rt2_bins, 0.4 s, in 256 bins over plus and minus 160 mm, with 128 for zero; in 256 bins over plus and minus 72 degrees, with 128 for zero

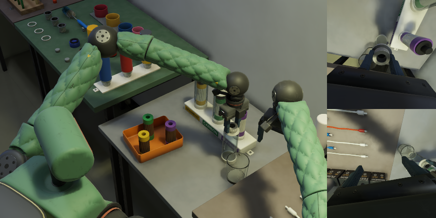R 592 -453 233, 0 0 -100, 0 100 0, 110. L 733 -221 84, 0 0 -100, 95 -32 0, 43. Camera -467 -785 1292, 61 45 -65, 58 -81 -2

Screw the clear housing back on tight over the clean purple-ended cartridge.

0 128 128 128 128 128 128 0 130 129 184 128 128 147 188
